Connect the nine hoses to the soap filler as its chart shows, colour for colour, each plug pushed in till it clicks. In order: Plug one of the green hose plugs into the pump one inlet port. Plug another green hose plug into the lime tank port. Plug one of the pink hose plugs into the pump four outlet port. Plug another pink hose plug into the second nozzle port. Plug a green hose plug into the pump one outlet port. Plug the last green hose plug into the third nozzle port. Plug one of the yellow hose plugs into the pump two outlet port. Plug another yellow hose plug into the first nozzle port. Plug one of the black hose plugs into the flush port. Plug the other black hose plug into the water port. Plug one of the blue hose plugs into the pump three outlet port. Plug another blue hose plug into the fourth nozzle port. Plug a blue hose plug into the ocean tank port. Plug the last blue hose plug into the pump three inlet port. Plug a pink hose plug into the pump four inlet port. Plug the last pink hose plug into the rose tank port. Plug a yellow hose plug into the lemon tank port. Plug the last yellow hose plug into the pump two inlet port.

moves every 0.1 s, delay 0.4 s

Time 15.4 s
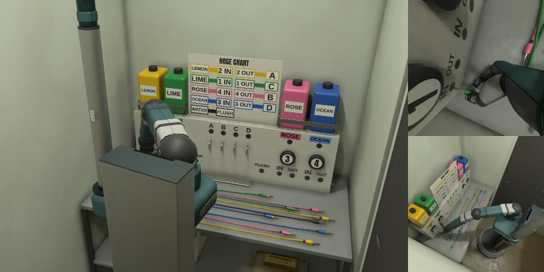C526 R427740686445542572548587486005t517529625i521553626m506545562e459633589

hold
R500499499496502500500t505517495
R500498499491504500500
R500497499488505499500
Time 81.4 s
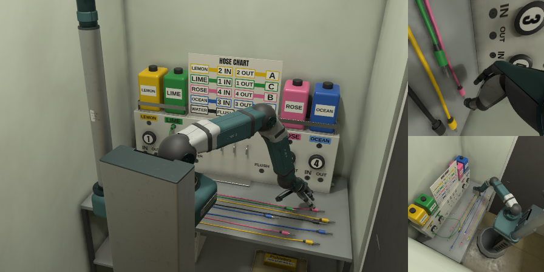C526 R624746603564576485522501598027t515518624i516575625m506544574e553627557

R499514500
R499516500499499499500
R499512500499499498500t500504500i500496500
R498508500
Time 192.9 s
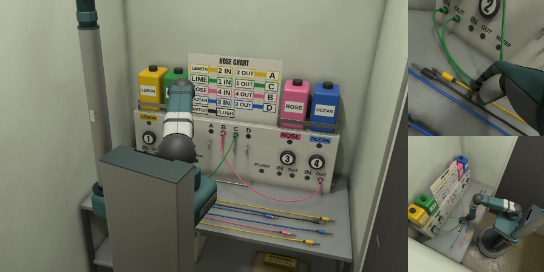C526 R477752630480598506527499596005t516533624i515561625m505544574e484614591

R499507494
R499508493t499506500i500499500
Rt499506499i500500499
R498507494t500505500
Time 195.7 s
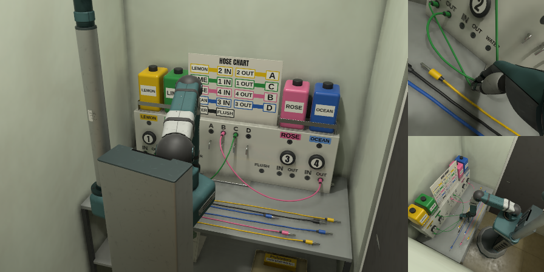C526 R490748631490599509524494597000t516554622i519565627m506547570e492611590

R508493492501506504500i496491498
R509497492503511507500i496489497
R511502491504514510500i496487497m500499499
R513504489504515511500i497487497
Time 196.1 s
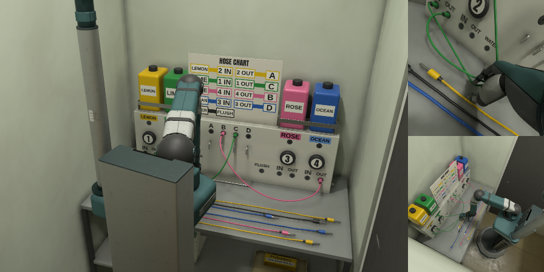C526 R490746630490599509524494597016t515528624i517575626m506544576e492608589

R514504488504515511500i498487498
R515505486504516511500i498487498m501500498
R516506484504516512500
R517507483504516512500i498489497m501500498
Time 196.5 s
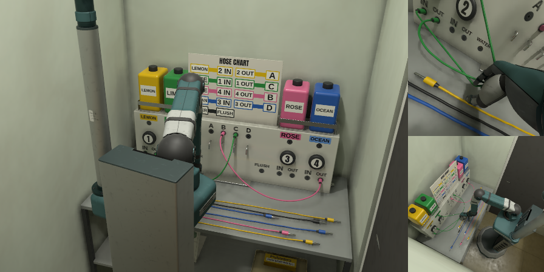C526 R491745631481597517538491592016t515527624i516572625m506543576e493609589

R518508481504517513500m501499498
R520509479504517514500m502499498
R521511477504518515500i497492498
R507499497500499500500t500499500i496494499m503499499 B500500500
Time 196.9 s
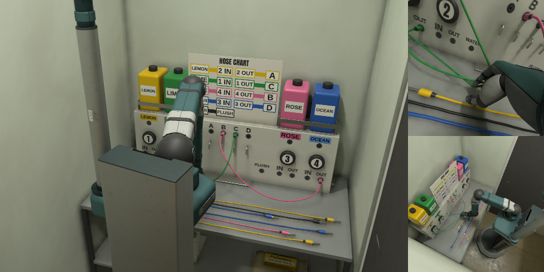C526 R491744631473592528552490585014t515527624i516567625m505544575e495612590

R507498496i496496499
Ri497498499m503500500
Ri496499499
R511504492i496500500
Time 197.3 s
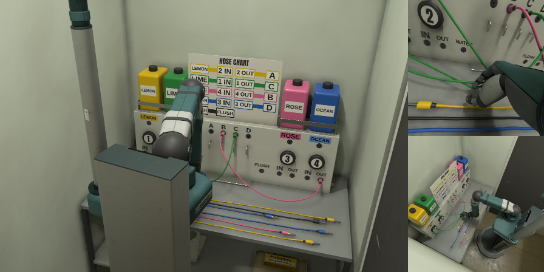C526 R490744633470589534559489580011t515526624i515562624m505543573e495614590

Ri496500500m501501501
Ri496500500
R510503490i496500499
R508503491499503503500
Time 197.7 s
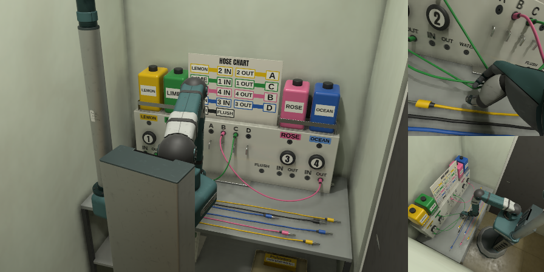C526 R492743633470589534556487582013t515526624i515564625m507543573e494613590

R498503494499501503500i497499499
R487502497499499502500
R479501502499497502500i497500500
R472500507500495502500
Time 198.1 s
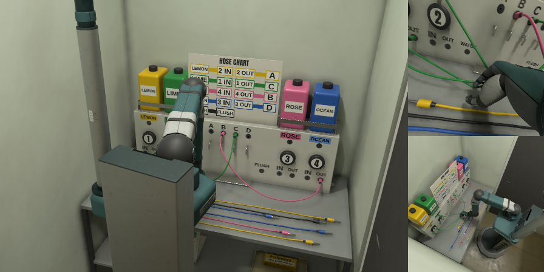C526 R491743633470589534556488582014t515526624i515566625m506544574e494613590

R464501511500493502500
R460500513500492501500i499501500
R461499513500492501500i500501500
R464499511500492500500m499500500
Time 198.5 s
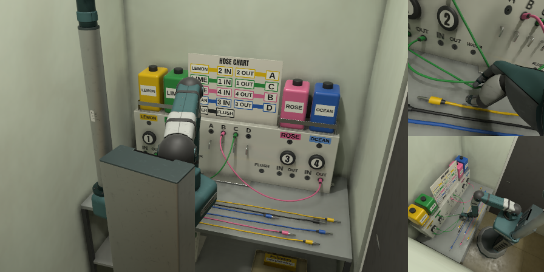C526 R483743634467589531551489585015t515526624i515567625m507544574e489613590

R470500509500494500500
R477500507500495500500
R487500504
hold
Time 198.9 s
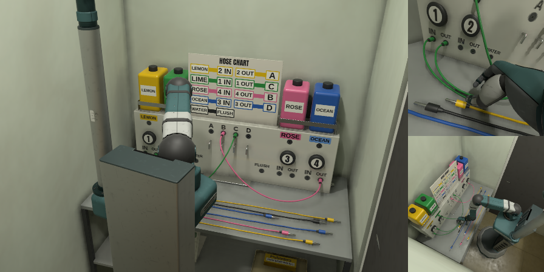C526 R468743638463589527541490591015t515526624i515568625m507544574e479613590

hold
hold
hold
hold
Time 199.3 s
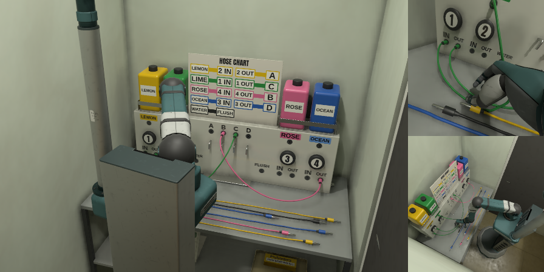C526 R461743640462589525537490592015t515526624i515568625m507544574e475613590

hold
hold
hold
R495502499498497498500t500505500i500495500
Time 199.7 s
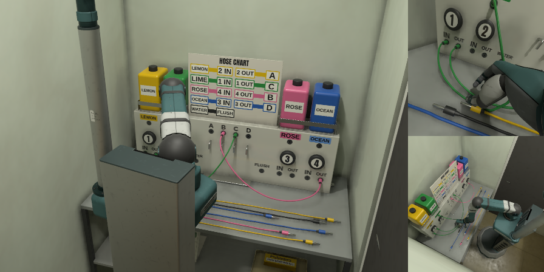C526 R461743640462589525537490592015t515526624i515568625m507544574e475613590

R490504499495495496500
R489504499495494496500t501505500i501495500
R491503499496495497500t501504500i501495500
R492503498496495497500t500504500i500495500
R492504498496495497500t500504500i500495500
R492504499496496497500t500504500i501495500
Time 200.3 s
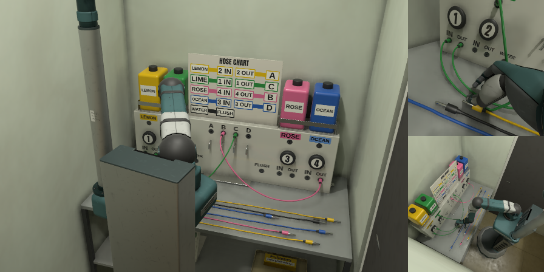C526 R459745640464591519532492594009t515530624i515564625m507544574e473613590

R492503499496496497500t500504500i501494500
R492503499496495497500t500504500i501495500
R493504499497495497500t500505500i501495500
R495507499t500505500
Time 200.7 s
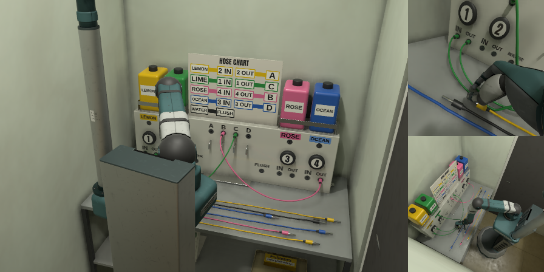C526 R456746639468594512525496597002t515534624i516558626m507544574e471612589

R498509500t500505500
R500511500t500504498i500494498
R501511500t500510496i501488496m500500497
R500508500t500504498i500494498
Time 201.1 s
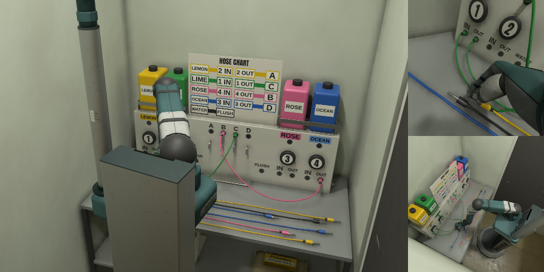C526 R453748638471596506519500598000t515539625i517553626m507544574e469613589

R500505500m500500497
Ri501496499m500500497
Rt501504499i501498499m500500497
Rm500500498
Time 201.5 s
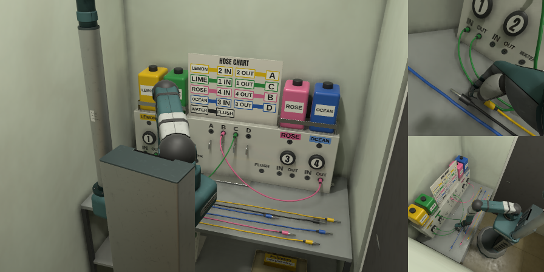C526 R453752638471596506519500598000t515541624i517551625m507544573e469617590

Rt500504499
Rt500503499i500501500m500500501
Rt500502499m500500502
Rt500497500i499507502m500500503
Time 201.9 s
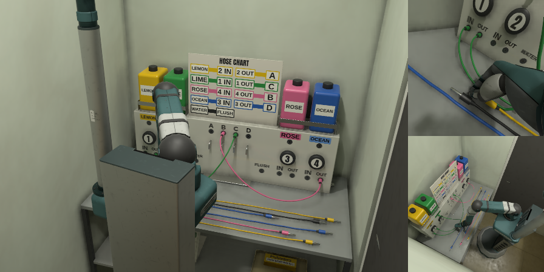C526 R453753638471596506519500598000t515539624i517550625m507544569e469617590

Rt500489500i498515502m500500504
Rt500486500i498520501m500500504
Rt500486500i498517500
Ri499515499
